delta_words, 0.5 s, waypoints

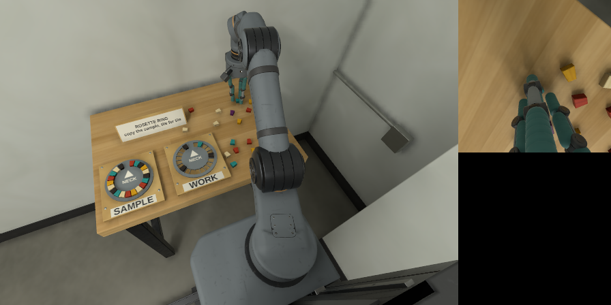R 39 658 732, 0 100 0, 100 0 9, 30. Base. Head -22 56. Camera 681, 0 83 56, 100 0 0

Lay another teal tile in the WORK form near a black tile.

R down 1 tipaway 0 close 17 B500500500 E500499
